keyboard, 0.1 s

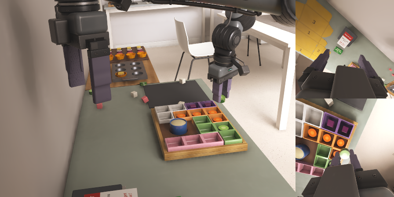R 221 417 910, -1 99 13, 79 -7 61, 32. L -113 180 463, -3 100 -6, -57 3 82, 94. Base. Camera 517, -3 41 91, 100 7 0

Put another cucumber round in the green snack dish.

R> r1 s24 k1 x2
